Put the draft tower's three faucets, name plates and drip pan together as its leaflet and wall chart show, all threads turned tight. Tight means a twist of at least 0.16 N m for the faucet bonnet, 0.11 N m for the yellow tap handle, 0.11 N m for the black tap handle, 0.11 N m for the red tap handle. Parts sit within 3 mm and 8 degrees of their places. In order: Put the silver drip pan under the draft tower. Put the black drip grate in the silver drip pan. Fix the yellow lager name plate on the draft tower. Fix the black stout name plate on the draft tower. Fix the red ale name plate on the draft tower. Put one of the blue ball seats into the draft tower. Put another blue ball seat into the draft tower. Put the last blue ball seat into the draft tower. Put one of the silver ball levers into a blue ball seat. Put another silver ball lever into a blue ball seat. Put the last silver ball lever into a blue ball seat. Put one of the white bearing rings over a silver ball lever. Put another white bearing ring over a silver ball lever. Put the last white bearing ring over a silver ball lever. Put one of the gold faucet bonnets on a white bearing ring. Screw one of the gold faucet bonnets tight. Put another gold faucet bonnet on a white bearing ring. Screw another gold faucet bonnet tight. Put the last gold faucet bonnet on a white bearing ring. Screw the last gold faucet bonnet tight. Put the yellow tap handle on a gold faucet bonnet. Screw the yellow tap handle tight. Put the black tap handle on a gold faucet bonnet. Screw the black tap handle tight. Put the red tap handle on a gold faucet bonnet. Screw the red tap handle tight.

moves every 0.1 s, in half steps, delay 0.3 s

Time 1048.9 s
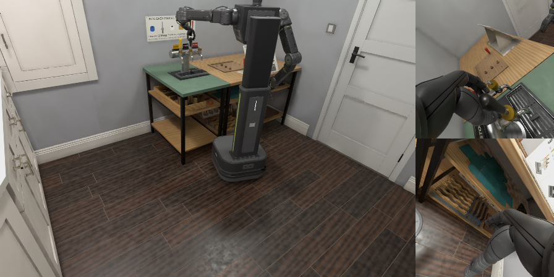C533 R656715763520598498461510592081t513490603i518589604m503590605r489590602l476588586e669611699 L474610818500600500421500439038t513486605i520436606m505436606r492467554l482467547e468553735

L500496496501382502500l500500501
L504496495504380498500l501500502
L508496498504382498500
L507498501504382498500
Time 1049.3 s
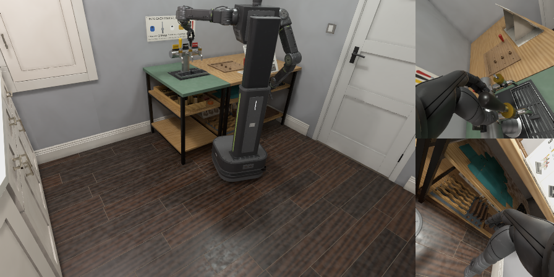C533 R656715763520598498461510592081t513490603i518589604m503590605r489590602l476588586e669611699 L473610819498600498448498415038t513486605i520436606m505436606r492466555l482467548e466551730

L505496504504378500500
L502494504504370503500
L501494502505388504500t499499500
L501494502505426504500
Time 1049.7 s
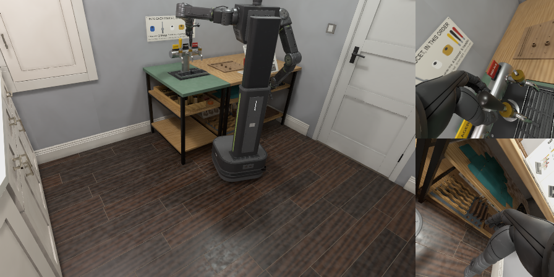C533 R656715763520598498461510592081t513490603i518589604m503590605r489590602l476588586e668611699 L474610818501600498524498403038t513486605i520436606m505436606r492466555l482467550e465546725

hold
hold
hold
hold
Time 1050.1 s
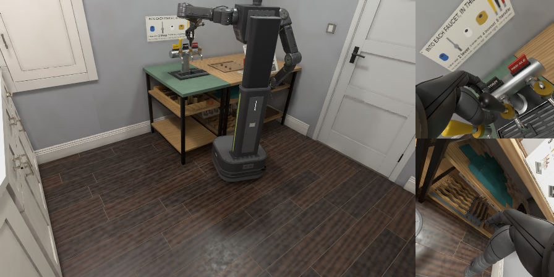C533 R657715763520598498461510592081t513490603i518589604m503590605r489590602l476588586e668611699 L474610819500600501566500425037t512485605i520436606m505436606r492466555l482467550e466547730

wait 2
L504498500t500494500i500507500m500506500
L505498502
Lt500495500i500507500m500506500
Lt500495500i500507500m500506500
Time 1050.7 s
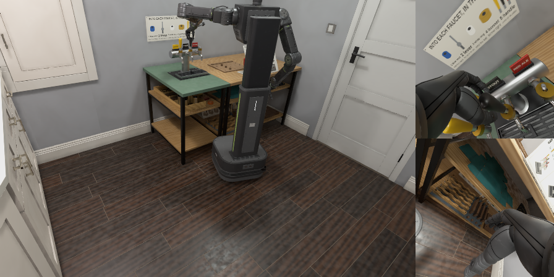C533 R656715763520598498461510592081t513490603i518589604m503590605r489590602l476588586e668611699 L474610819500600500568500427037t512485605i520436606m505436606r492466555l482467550e466547731

Lt500500499i500508500m500506500
L503498496500508500500t501495499i499504499m500502499
L503498496500546500500t501485496i499506497m500504497r500500498l500500499
L502500495497590499500t502476493i498508496m500507496l500500498
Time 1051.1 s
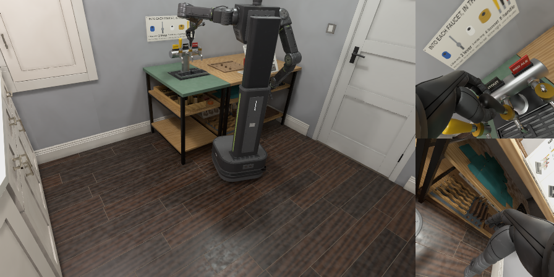C533 R656715763520598498461510592081t513490603i518589604m503590605r489590602l476588586e668611699 L474610819500600500568500427025t512480605i520443606m505443606r492466555l482467550e466547732

L501498493500616500500i499510497r500500497
L499498494502622499500t502477492i498512496m500510496l501500498
L496498497502620499500t501478493r500500498l501500498
L497498499502618499500r500500498
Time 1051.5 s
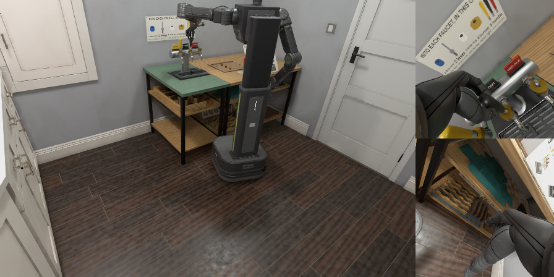C533 R657715763520598498461510592081t513490603i518589604m503590605r489590602l476588586e668611699 L475610819500600499551499414022t513479604i520445605m505444605r492466554l482467549e465547728

L498498501504620498500r500500498l500500498
L501498502504628498500e516526555
L503496501504624495500r500500498l500500498
L505496502504588495500
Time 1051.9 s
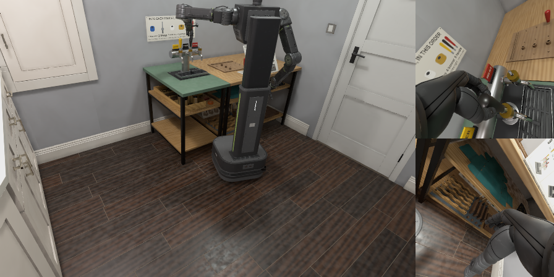C533 R656715763520598498461510592081t513490603i518589604m503590605r489590602l476588586e668611699 L474610818499600498483498402021t513479604i520445605m505444605r492467552l483467547e464548725

hold
Lr500499498l500499499
hold
hold
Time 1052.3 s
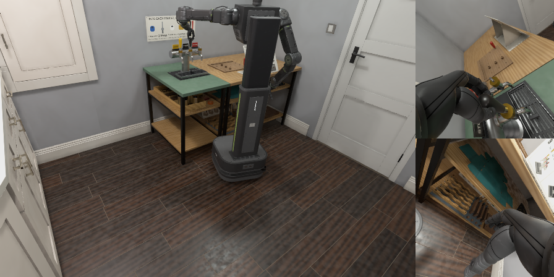C533 R656715763520598498461510592081t513490603i518589604m503590605r489590602l476588586e668611699 L474610818499600500425499434021t513479604i520445605m505444605r492467549l482467544e467552734

Lt501480494i499510497m500509497
Lt500491498i499505499m500504499
Lt500501500i499500500m500499500
Lt500501500i500499500
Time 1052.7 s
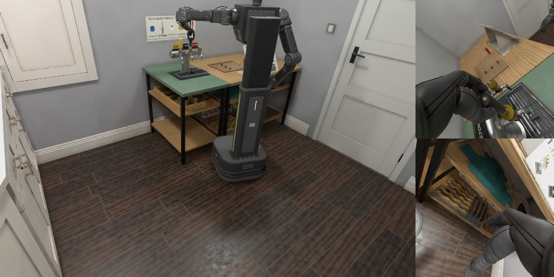C533 R656715763520598498461510592081t513490603i518589604m503590605r489590602l476588586e668611699 L474610818500600500421500439021t513478604i520445605m505444605r492466548l482466544e468553735

Lt500501500i500498500m500498500
Lt500501500i500498500m500498500
Lt500503500i500496500m500496500
Lt500506500i500494500m500494500r500500502l500500501
Lt500504500m500496500r500501505l500501504
hold
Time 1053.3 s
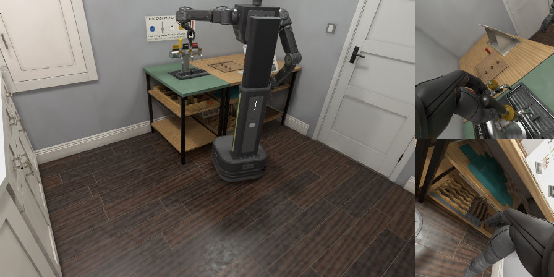C533 R656715763520598498461510592081t513490603i518589604m503590605r490590602l476588586e668611699 L474610819500600500421500439027t513481605i520442606m505441605r492466548l482466543e468553735

hold
L501498497500468500500r500500502l500500501
L499500498499422503500l500500501e480478445
L501498497499388503500r500500502l500500501
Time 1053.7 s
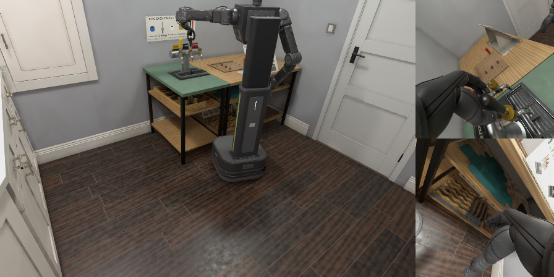C533 R656715763520598498461510592081t513490603i518589604m503590605r489590602l476588586e668611699 L474610819500600500421500439036t513485605i520437606m505436605r492467552l482467547e468553735

L503496496502378499500r499499502l500500502
L505494497504380498500
L506496499504384498500
L507496501504382500500
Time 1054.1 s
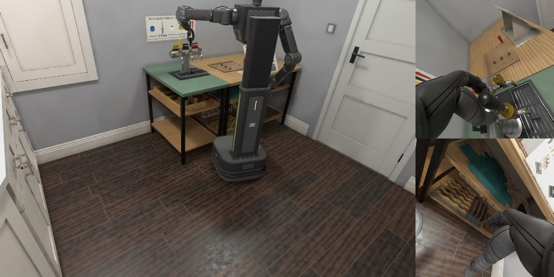C533 R656715763520598498461510592081t513490603i518589604m503590605r489590602l476588586e668611699 L473610818498600498454497411037t513486605i520436606m505436605r492467554l482467548e465549726

L504496503505374502500
L502494504505370502500
L502494504504402503500
L501494502504444503500
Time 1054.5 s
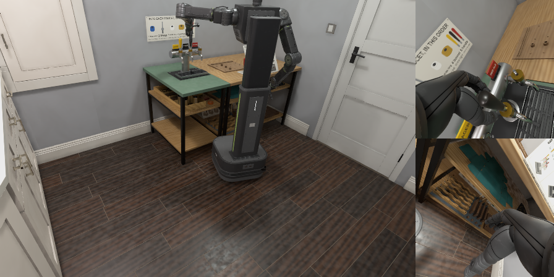C533 R656715763520598498461510592081t513490603i518589604m503590605r489590602l476588586e668611699 L474610818500600498513498401037t513486605i520436606m505436605r491466555l482467550e464547724

hold
L501498497
hold
hold
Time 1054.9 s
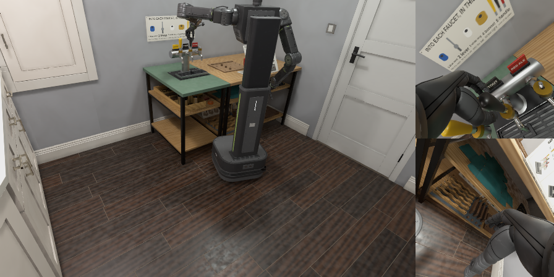C533 R657715763520598498461510592081t513490603i518589604m503590605r489590602l476588586e668611699 L474610819501600501566500425037t513486605i520436606m505436605r491466555l482467550e466547730

L504498500t500495500i500506500m500505500
L505498502498500501500
Lt500495500i500507500m500505500
L504498498t500495500i500507500m500505500
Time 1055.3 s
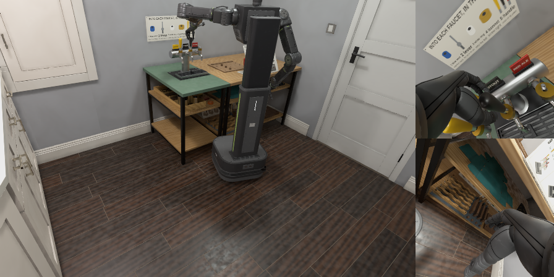C533 R656715763520598498461510592081t513490603i518589604m503590605r489590602l476588586e668611699 L474610818500600501568501427037t513486605i520436606m505436605r491466555l482467550e466547731

Lt500496500i500507500m500505500
Lt500501500i500501499m500505500
Lt500493498i499505498m500502499
Lt501481495i498509497m500506497r500500498l501500499
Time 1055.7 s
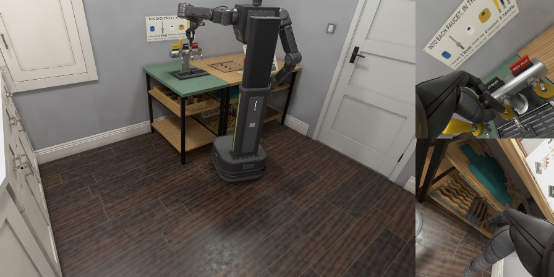C533 R656715763520598498461510592081t513490603i518589604m503590605r489590602l476588586e668611699 L474610819500600500568500427025t513481605i520444606m505443605r491466555l482467550e466547732

Lt503471490i498514496m499510495l501500498
L504498498500508500500t503471489i498515495m499512495r500500497
L504498498500544500500t503471489i497516494m499513494l500500498
L504498498500586500500r500500498l500500498
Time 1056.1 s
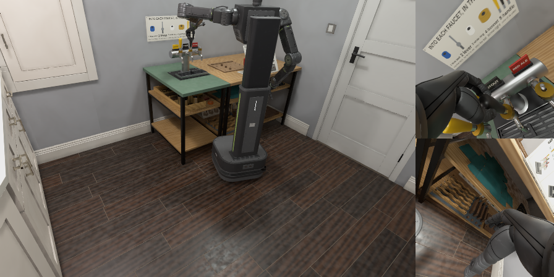C533 R656715763520598498461510592081t513490603i518589604m503590605r489590602l476588586e668611699 L474610819500600500568500427023t513480604i520446605m505444605r491466555l482467549e466547732

L503498496500614500500r500500498
L500498496500622500500r500500498l501499498
L499498498502622499500
L500498500502620499500t499473489i498518494m501512495r500500498l500500498
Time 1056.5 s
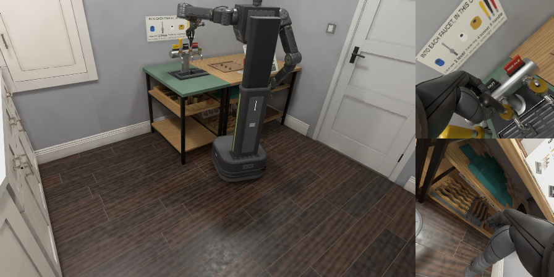C533 R657715763520598498461510592081t513490603i518589604m503590605r489590602l476588586e669611699 L475610819500600499544499410021t514478604i520446606m504445605r491466552l482467547e465547726

L503498501504598498500t496473490r500499498l500500498
L504496500505562497500t493473490m501510496r500499498
hold
Lt491473489i499516494r500499499l500499499
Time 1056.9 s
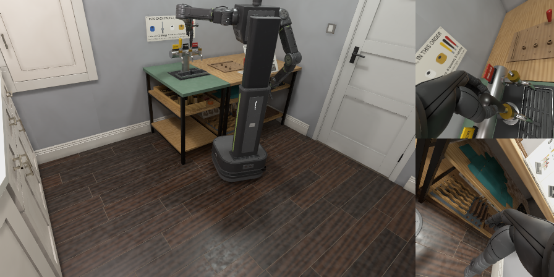C533 R656715763520598498461510592081t513490603i518589604m503590605r489590602l476588586e668611699 L474610818499600498484498401020t519478604i519445606m504446604r492466550l482466545e464548725

hold
Lt491474489i499513495m501513494r500499499
Lt495476490i498509497m500517493
Lt497483494i499502500m499514495
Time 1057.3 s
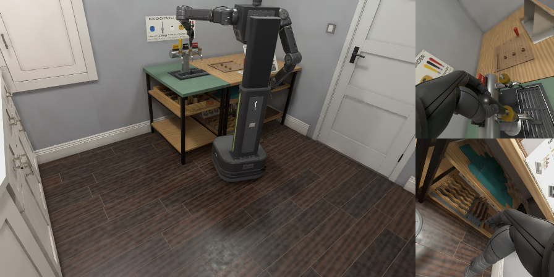C533 R656715763520598498461510592081t513490603i518589604m503590605r490590602l476588586e669611699 L475610819500600500458500409017t518477604i519448605m504445605r492465548l482466543e465550726

Lt500494499i500498501m499505499
Lt502501500i501496501m500499500
L496500502t501501500i501496501m500498500
Lt500502500i501495501m500498500
